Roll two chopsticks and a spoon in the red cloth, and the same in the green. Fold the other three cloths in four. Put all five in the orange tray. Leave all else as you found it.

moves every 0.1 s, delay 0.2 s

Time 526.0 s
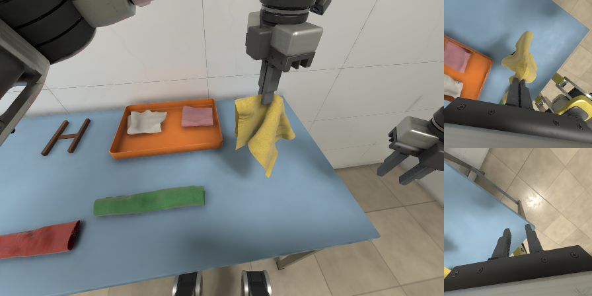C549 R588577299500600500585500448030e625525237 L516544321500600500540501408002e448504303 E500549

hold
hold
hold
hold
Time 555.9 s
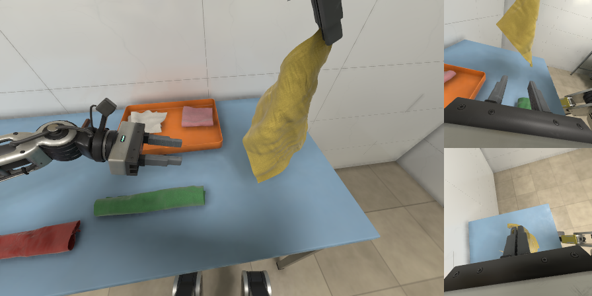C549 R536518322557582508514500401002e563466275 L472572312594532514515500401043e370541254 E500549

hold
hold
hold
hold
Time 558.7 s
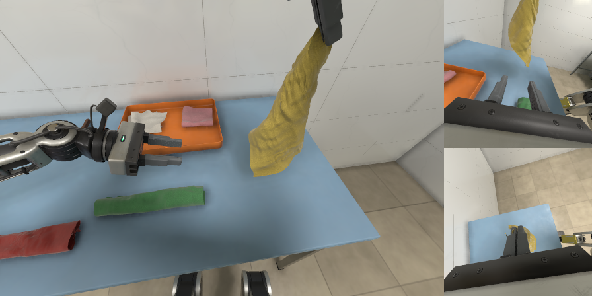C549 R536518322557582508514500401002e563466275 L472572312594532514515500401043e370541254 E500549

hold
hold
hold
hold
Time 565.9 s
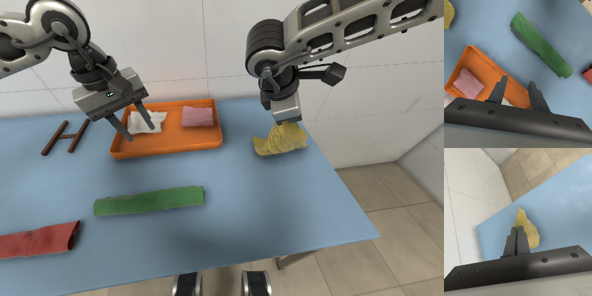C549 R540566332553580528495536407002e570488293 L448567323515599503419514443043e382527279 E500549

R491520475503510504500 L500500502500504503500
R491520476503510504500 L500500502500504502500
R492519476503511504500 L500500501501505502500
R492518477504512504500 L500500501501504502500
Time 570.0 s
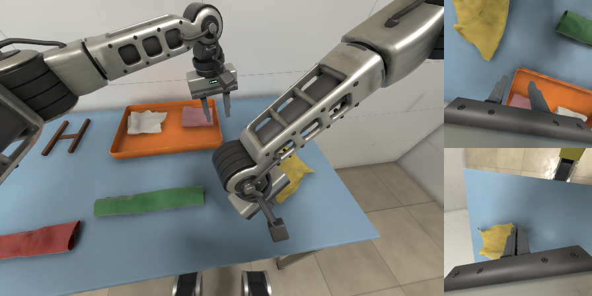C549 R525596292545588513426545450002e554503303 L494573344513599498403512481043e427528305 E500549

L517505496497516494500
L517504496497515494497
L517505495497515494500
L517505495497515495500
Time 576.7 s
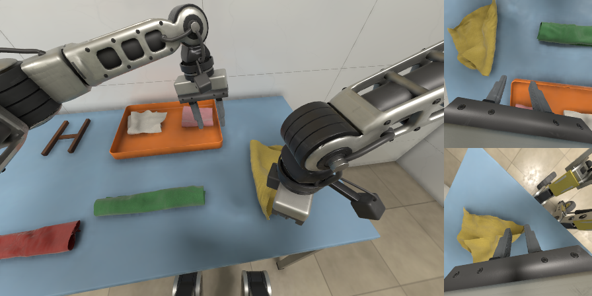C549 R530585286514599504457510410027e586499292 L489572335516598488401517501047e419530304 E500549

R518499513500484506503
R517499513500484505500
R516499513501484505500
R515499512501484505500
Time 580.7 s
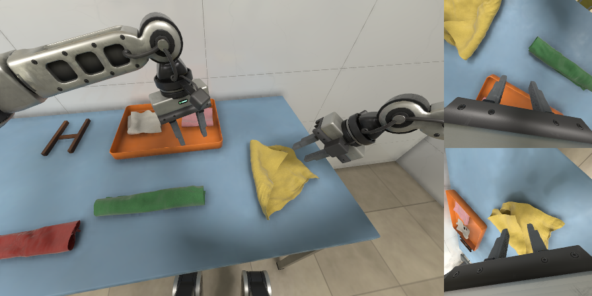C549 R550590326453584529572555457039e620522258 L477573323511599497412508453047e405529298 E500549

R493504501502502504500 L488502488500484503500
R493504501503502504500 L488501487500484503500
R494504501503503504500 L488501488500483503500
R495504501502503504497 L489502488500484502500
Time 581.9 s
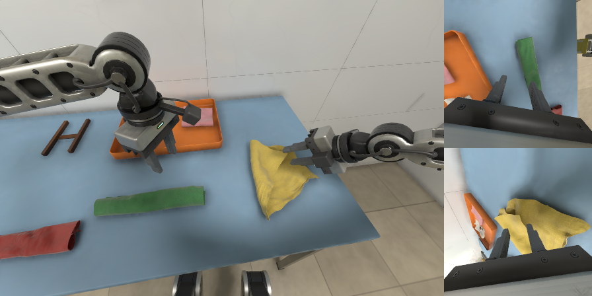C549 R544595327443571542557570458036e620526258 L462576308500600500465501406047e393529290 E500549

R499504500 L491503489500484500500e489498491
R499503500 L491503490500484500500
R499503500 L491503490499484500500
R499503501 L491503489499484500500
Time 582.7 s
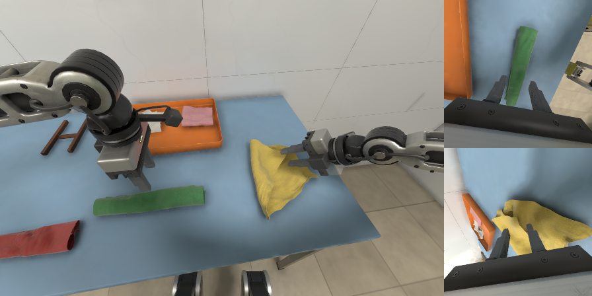C549 R543598328443571542557570458036e620526259 L454578299500600501514501401047e385529283 E500549

R500504500 L493504490500484500500
R500503500 L493504491500484500500
R500502500 L494503493500487500500
R500502500 L496502495500491500500
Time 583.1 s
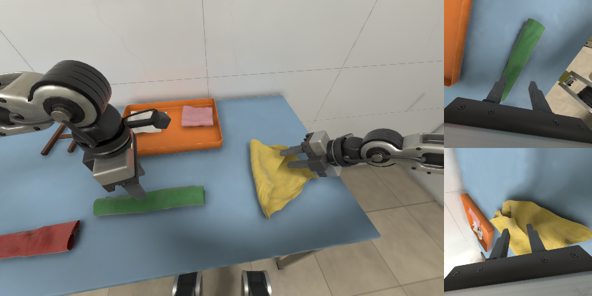C549 R543599328443571542557570458036e620527260 L451579294500600500537500407047e381530278 E500549

hold
hold
L500500500
hold
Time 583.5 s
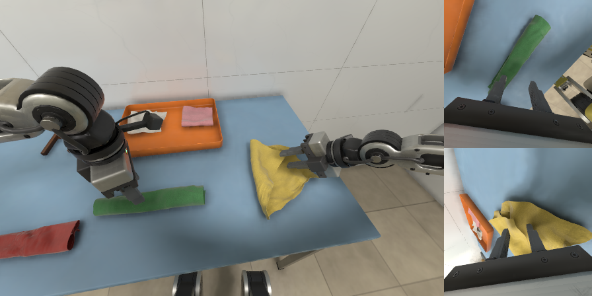C549 R543600328444571542557570458036e619527260 L450580293500600500547501412047e379530276 E500549

R499500501
R496500504
R492500507
R490499509
R491500509500501501494
R494500506
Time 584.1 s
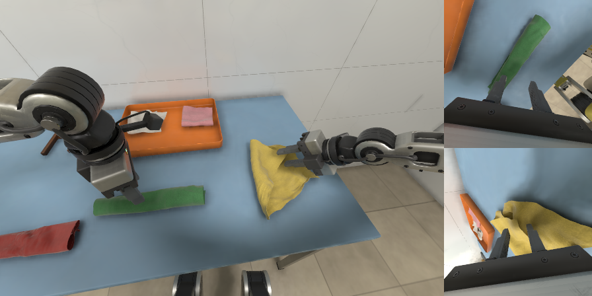C549 R540600331443571542557570458036e618527264 L450580293500600500547501412047e380530276 E500549

R497500503500500500493
R501500500
R503501498500500500493
hold
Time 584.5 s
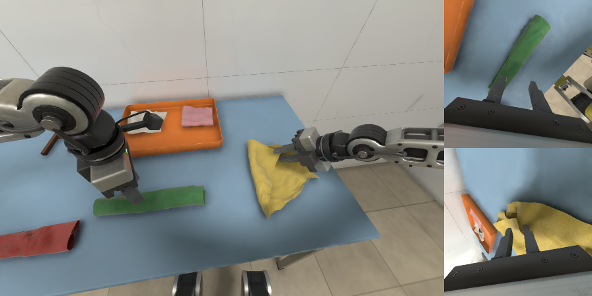C549 R538600332443571542557571458023e617527266 L450580293500600500547501412047e380530276 E500549

hold
hold
R500500500500500500496
R501500499
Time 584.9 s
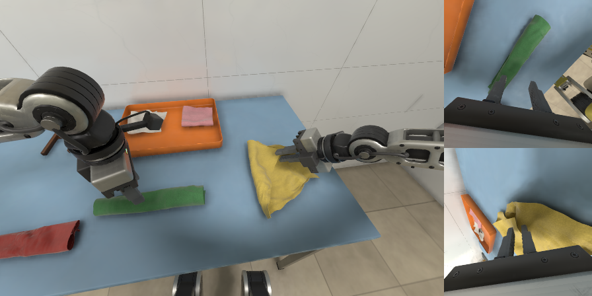C549 R539600332443571542557571458016e617527265 L450580293500600500547501412047e380530276 E500549

R502501499500500500497
R502501498
R502500499500500500497
R501500499
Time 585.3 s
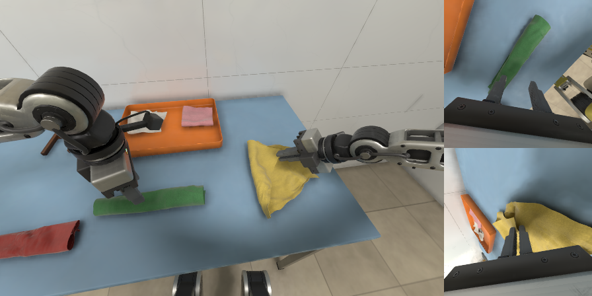C549 R540600331443571542557571458007e617527265 L450580293500600500547501412047e380530276 E500549

hold
hold
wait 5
R502500498498499497500
R504500495496497493500
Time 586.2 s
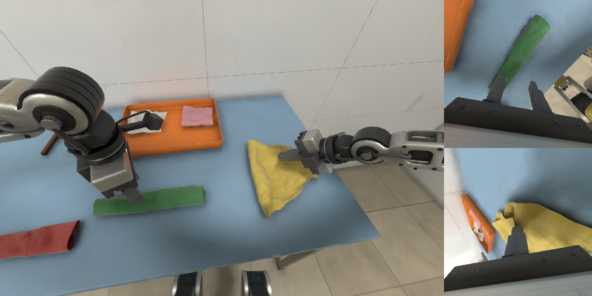C549 R540600331443571542557571458000e618527264 L450580293500600500547501412047e380530276 E500549

R504501492494496490500
R505502491492496488500
R505503491491495486500
R504502493491495486500
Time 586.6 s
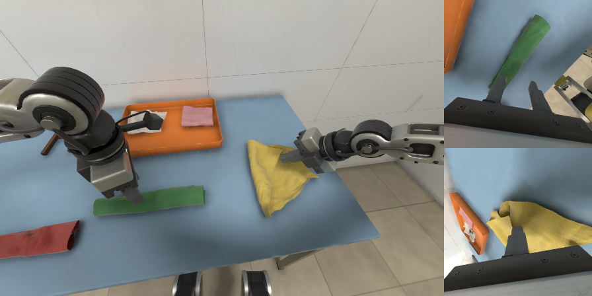C549 R541601329450579535566561456000e617526265 L450580293500600500547501412047e380530276 E500549

R502503496491495486500
R501504498492495486500
R500505499492494486500
R498506499493493486500
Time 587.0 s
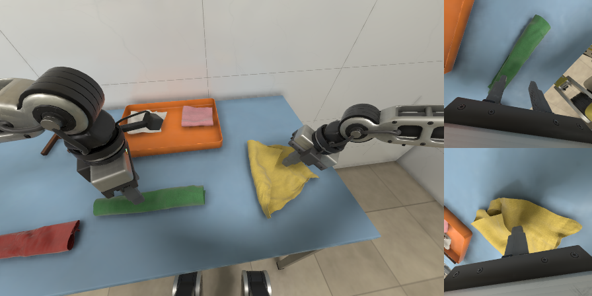C549 R543602326466592520580540454000e613522272 L450580293500600500547501412047e380530276 E500549

R497506499493493486500
R495506499494493487500
R493505500495490490500
R489504501497488492500
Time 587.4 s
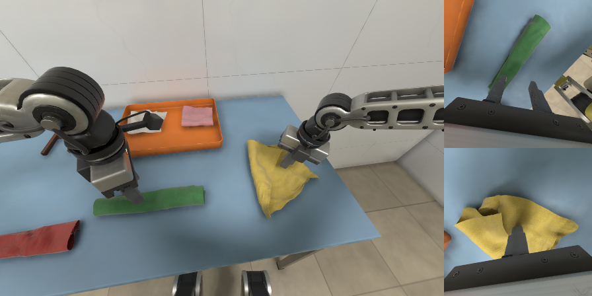C549 R542604325486599507591515461000e603519285 L450580293500600500547501412047e380530276 E500549

R483502504498486495500
R478501506499484497500
R476500506500484498500e477498516
R475500504500485499500e478498514
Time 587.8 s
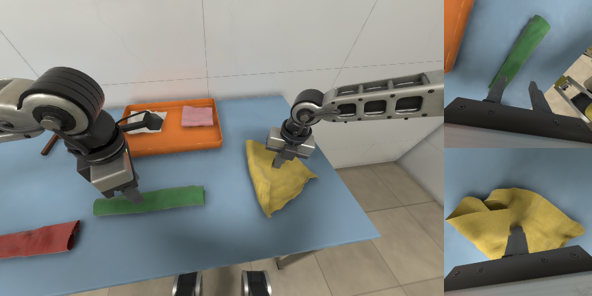C549 R535606327494600501598506480000e593519292 L450580293500600500547501412047e380530276 E500549

R475500503500486500500
R475501502500487500500
R475500501500487500500
R475500499500487500500
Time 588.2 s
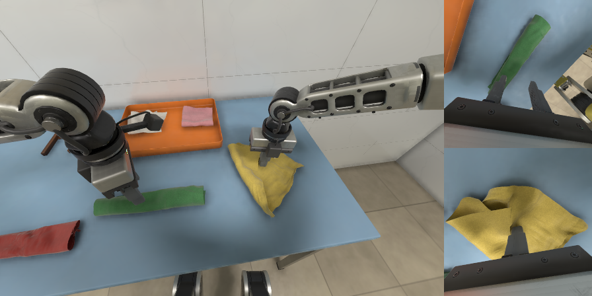C549 R526606328495600500600505499000e586519297 L450581293500600500547501412047e380530276 E500549

R476500497500487500500
R476499495500487501500
R476499494500488501500
R477500493500489500500
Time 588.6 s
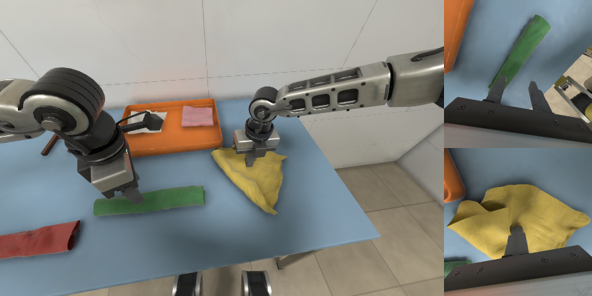C549 R514606327495600499598505521000e576521301 L450580293500600500547501412047e380530276 E500549

R482501494500491500500
R488500495500493500500
R494500498
hold
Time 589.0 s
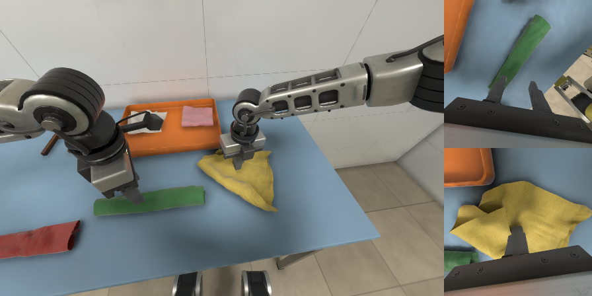C549 R506606325495600498594505533000e571521303 L450580293500600500547501412047e380530276 E500549

R500500500
hold
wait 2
R500498500500497502500
R500496499499494504500
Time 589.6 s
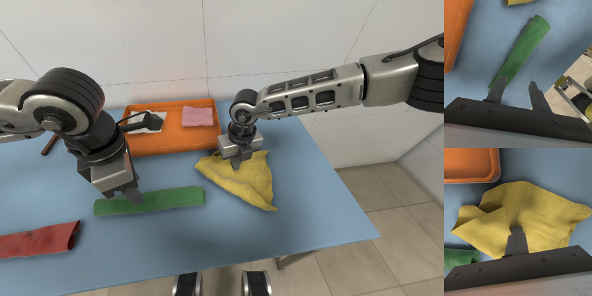C549 R505606325495600498594505535000e570521304 L450580293500600500547501412047e380530276 E500549

R501497498497490505500
R501499498497487506500
R501500499497486505500e507504498
R501501499498487504500
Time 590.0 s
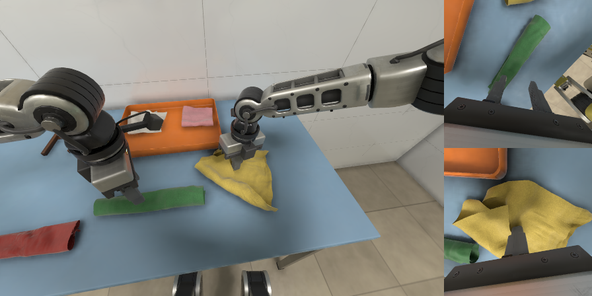C549 R506605324489599494587513547000e574523302 L450580293500600500547501412047e380530276 E500549

R501502500499492503500
R501503500
R500502500
hold
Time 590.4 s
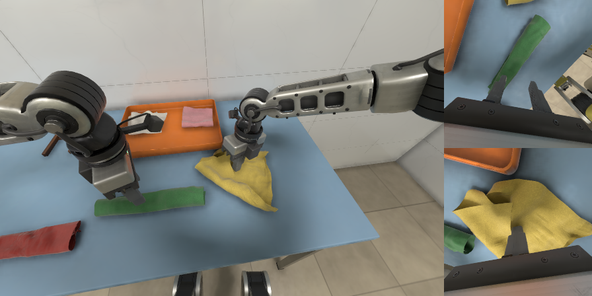C549 R506606324485598490580518557000e575525302 L450581293500600500547500412047e379531276 E500549

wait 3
R500501500
R500502500
hold
hold
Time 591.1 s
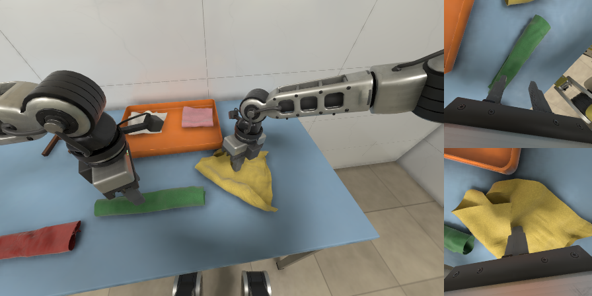C549 R506607324485598490580518557000e575525302 L450581293500600500547501412047e380531276 E500549

R500501500
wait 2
R502501500499502499500
R505501500499505499500
R508502500500507500500
R509502499500508500500
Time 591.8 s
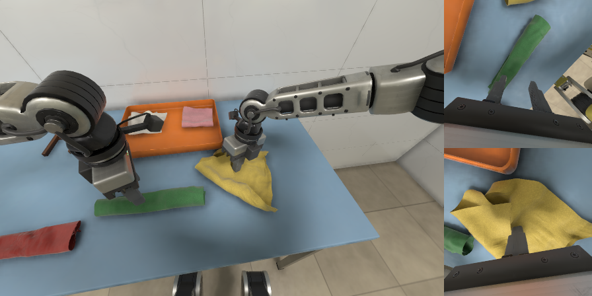C549 R506607324486598490582517555000e575525302 L450581293500600500547501412047e380531276 E500549

R509502499500509500500
R509503499500509500500
R510503499500508500500
R510503500499508499500
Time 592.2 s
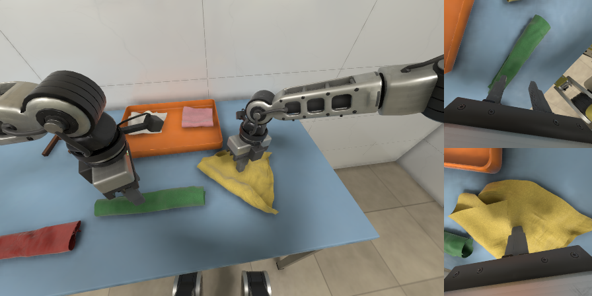C549 R510607324484598492588518545000e579525300 L450581293500600500547501412047e380531276 E500549

R509503499500509498508
R508503498501509497500
R507503498501508496513
R507503499500508496500
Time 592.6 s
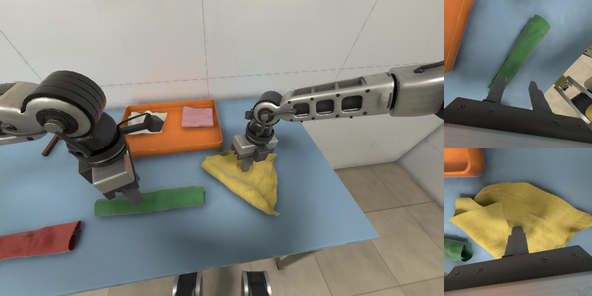C549 R513607324484599494592517535000e582524300 L450581293500600500547501412047e380531276 E500549

R506503499500509497507
R506503499500509497500
R507502499500508498506
R506502499500508498500
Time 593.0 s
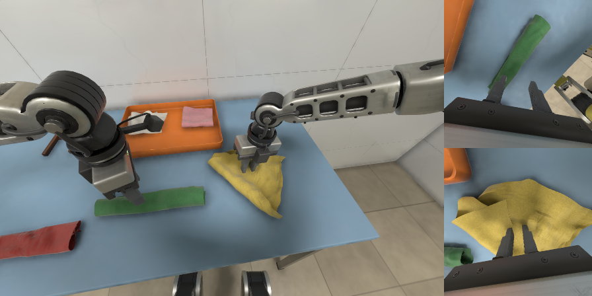C549 R515607323489599497596512524019e582523299 L450581293500600500547501412047e380531276 E500549

R506502499500509498507
R506502500500509498500
R506502500500508499507
R506502500500508499500
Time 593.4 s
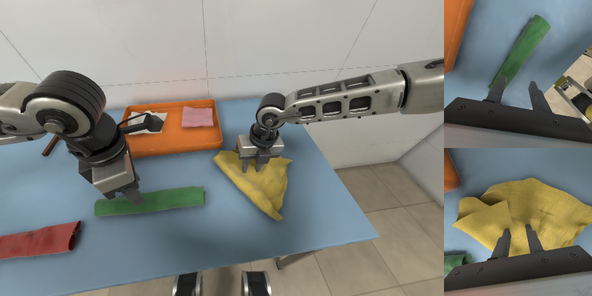C549 R518607323492600499599508510031e583522299 L450581293500600500547501412047e380531276 E500549

R506502501499509499506
R506502501499509499500
R506502501500509500507
R507502501500508500500
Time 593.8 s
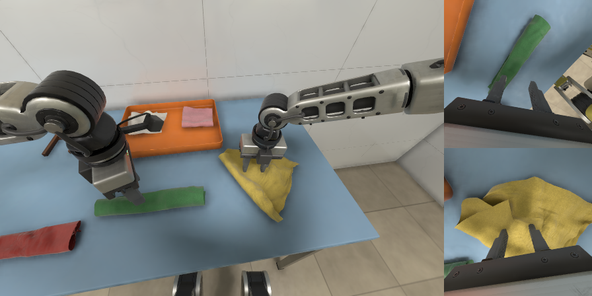C549 R520607324493600500600507500044e584521298 L450581293500600500547501412047e380531276 E500549

R507502502500508499507
R507502502500509499500
R506502502500509500506
R506502502499508500500
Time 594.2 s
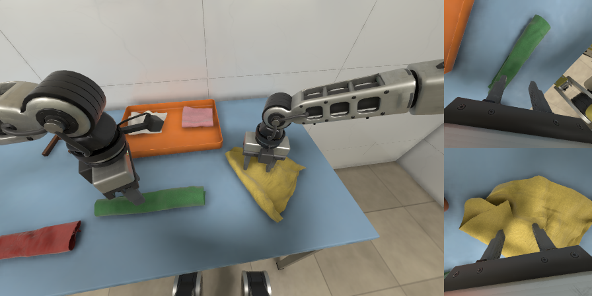C549 R522607324494600501599506486057e585521297 L450581293500600500547501412047e380531276 E500549

R507502503499508500507
R507502503500509500500
R507502503500509500507
R507502503500508500500
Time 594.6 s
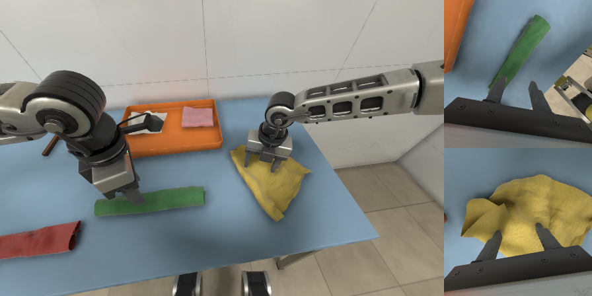C549 R524607325495600501597505475070e586521297 L450581293500600500547501412047e380531276 E500549

R505502503500507500506
R501502502
R498502502500501500507
R497502502
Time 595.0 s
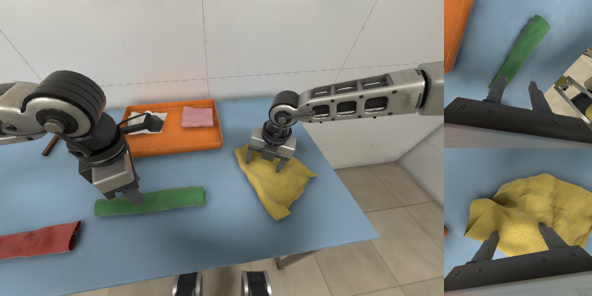C549 R527607327495600502593505464082e588521296 L450581293500600500547501412047e380531276 E500549

R496502502500500501506
R496502501
R496502501500500501506
R496502501
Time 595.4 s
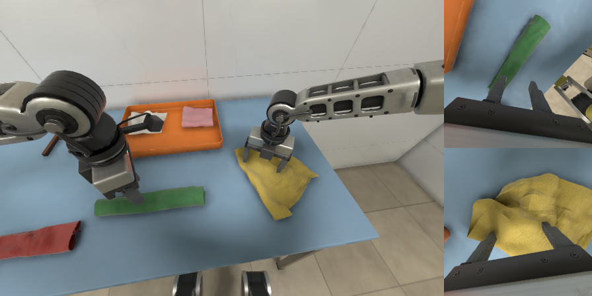C549 R526607327496600501593504463095e586521297 L450581293500600500547501412047e380531276 E500549

R496502501500500501507
R496502502
R496502501500500500497
hold
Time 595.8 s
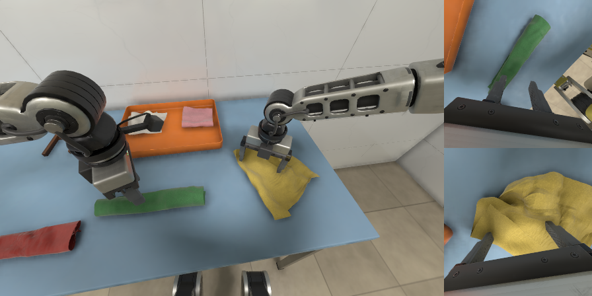C549 R525607328496600501593504463109e585521298 L450581293500600500547501412047e380531276 E500549

hold
hold
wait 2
R500493500500500501497
R500485499500500501504
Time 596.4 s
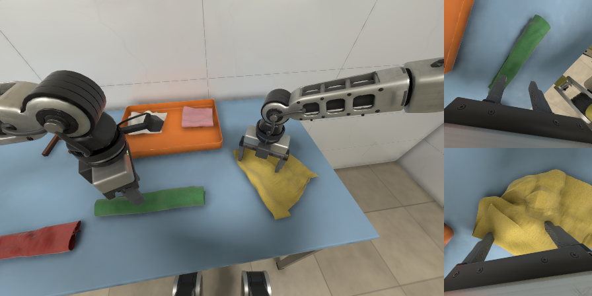C549 R524607328497600501593503463106e584521298 L450581293500600500547501412047e380531276 E500549

R500479497
R501479495500498500483
R504484492500492501500
R508491488500487501484
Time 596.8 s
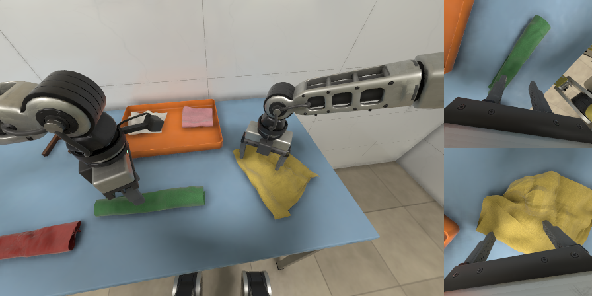C549 R524601327496600501593504463100e586519297 L450581293500600500547501412047e379530276 E500549

R512495483500484501500
R515496479500483501483
R518497476500483501500
R519498474500483501484
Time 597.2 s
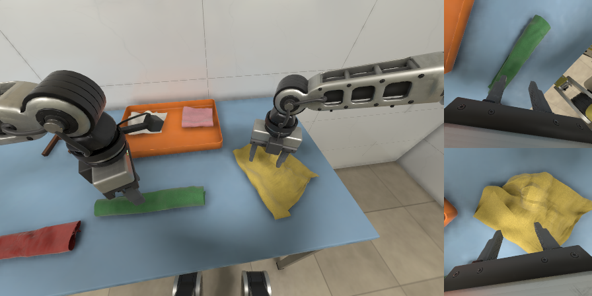C549 R527597322494600501598506479067e591517293 L450581293500600500547500412047e380531276 E500549

R518498473500483501500
R515499474500484501485
R513501476500484501500
R510504477499484501488
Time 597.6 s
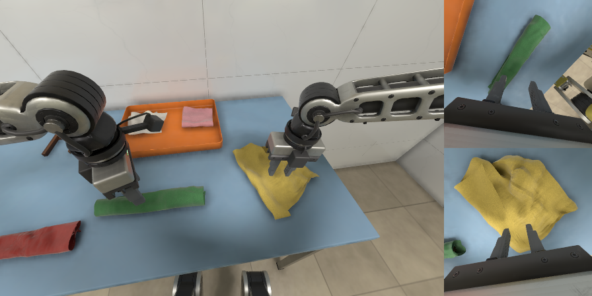C549 R534595311492600499600508504034e601516285 L450581293500600500547500412047e379531276 E500549

R508508479499484502500
R506511481499485502495
R503512488500490501500e502502497
R500513495500494500500e499503502
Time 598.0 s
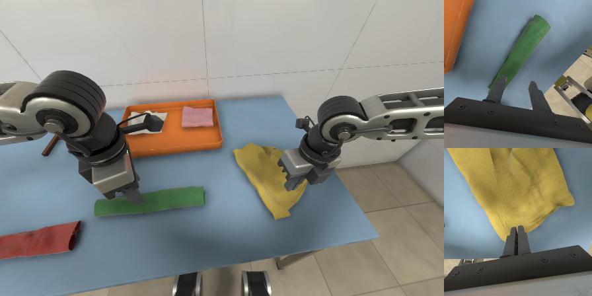C549 R539597301491600497596510528003e608518279 L450581293500600500547500412047e379531276 E500549

R499513499e498504504
R498513500
R498511500
R499507500
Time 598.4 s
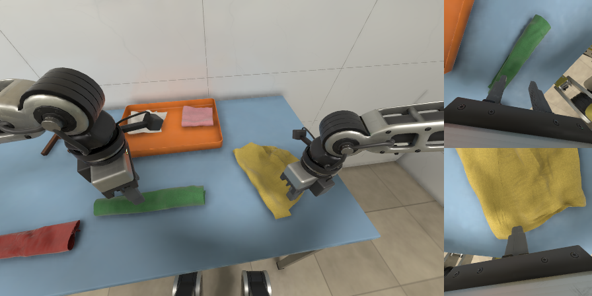C549 R540603298490599496592511538000e608520279 L450581293500600501547501412047e379530276 E500549

R500504500
hold
hold
hold
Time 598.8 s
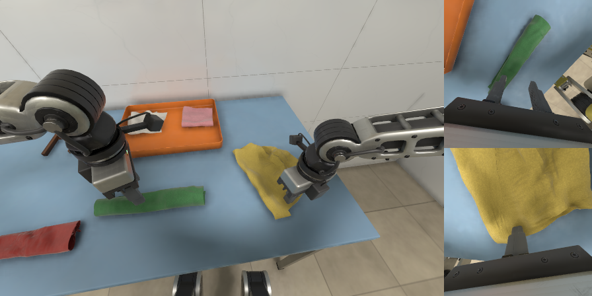C549 R539605298490599496592511538000e607521280 L450581293500600500547501412047e379530276 E500549

hold
hold
R500499500
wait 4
R499501500500500499510
R498502499501500498507
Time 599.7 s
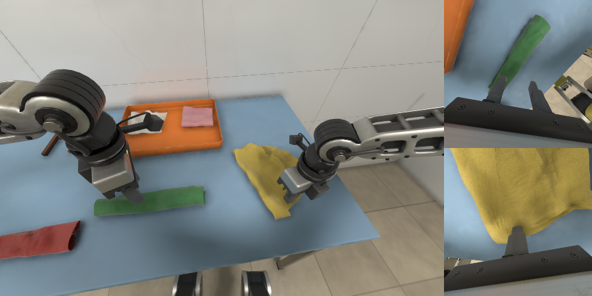C549 R539605298490599496592511538000e607521280 L450581293500600500547501412047e379530276 E500549

R498502499501500497500
R499502499501500497500
R499502499
hold
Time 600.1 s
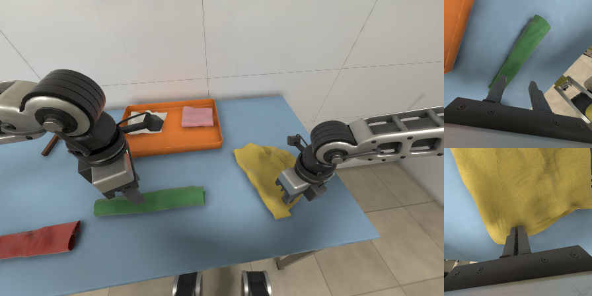C549 R539606298493600497592507538004e605521282 L450581293500600500547501412047e380530276 E500549

hold
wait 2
R500501500
R500502500
R500503500
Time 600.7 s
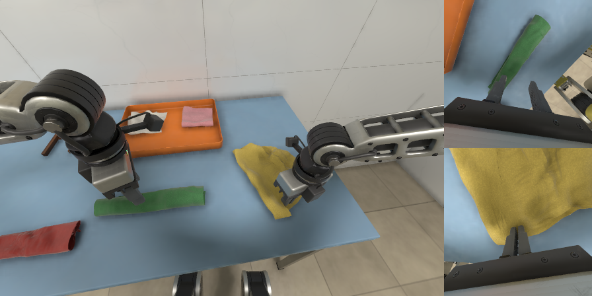C549 R538607298494600497592506538004e605521283 L450581293500600500547501412047e379530276 E500549

hold
R500503500
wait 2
R499502500500500499507
R498502499501500498500
R497502499501500499510
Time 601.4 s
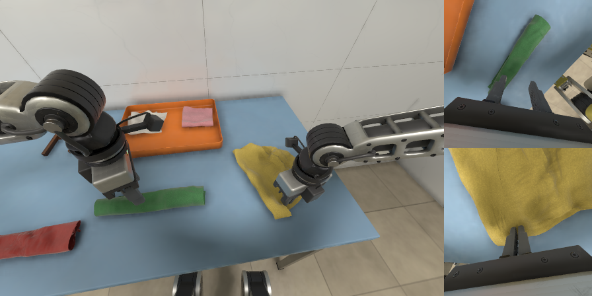C549 R538607298494600498592506538004e605522283 L450581293500600500547501412047e380530276 E500549

R496502498500500499500
R496502498500500499506
R496502498
R497502498500500500506
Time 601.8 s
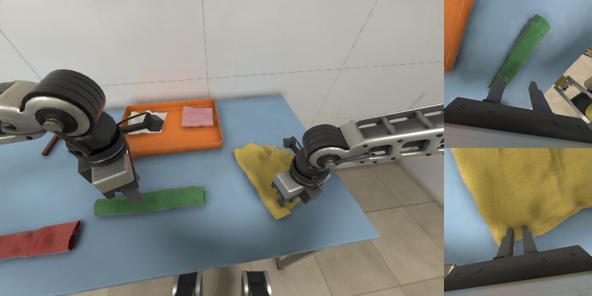C549 R537607297497600499592503538024e602521285 L450581293500600500547501412047e379530276 E500549

R497502498
R496502498500500500507
R496502498
R496502498500500500506
